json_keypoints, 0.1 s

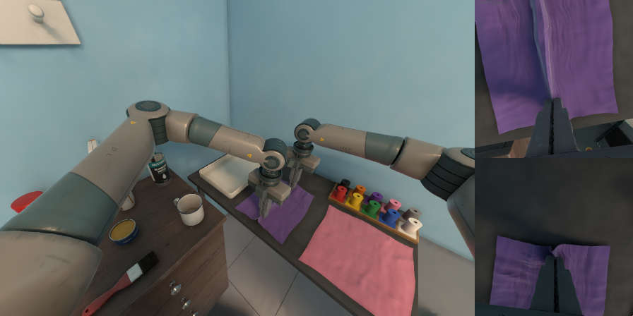R 667 -119 883, 0 0 -100, -56 -83 0, 2. L 503 -7 882, 0 0 -100, -56 -83 0, 2. Base. Head 11 36. Camera 142 17 1381, 79 16 -59, 20 -98 0
{"right": {"points": [667.8, -119.4, 1003.2, 673.7, -110.1, 883.2, 661.1, -128.6, 883.2]}, "left": {"points": [502.9, -7.0, 1002.2, 496.7, -16.2, 882.2, 509.3, 2.4, 882.2]}, "base": [0.0, 0.0, 0.000], "head": [0.200, 0.621]}

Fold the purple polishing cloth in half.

{"right": {"points": [671.9, -113.8, 1028.1, 679.5, -101.3, 908.4, 665.6, -122.3, 907.9]}, "left": {"points": [505.0, -2.9, 1026.4, 499.3, -11.0, 906.2, 513.1, 9.4, 906.7]}, "base": [0.0, 0.1, 0.001]}
